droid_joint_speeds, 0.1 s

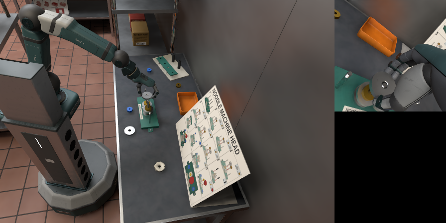R joints 86 3 116 23 0, 107 -496 114, 0 0 -100, 7 -100 0, 44, tips 16 17 125, 24 76 126, 7 75 125. Torso joints 505. Base. Camera -693 -677 883, 68 6 -73, 16 -98 7

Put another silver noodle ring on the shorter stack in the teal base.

[0.01, 0.15, 0.19, -0.34, -0.01, 0.70, 0.000, 0.000, 0.000, 0.000, 0.000, 0.000, 0.000, 0.000, 0.000, 0.000, 0.000, 0.000, 0.00]
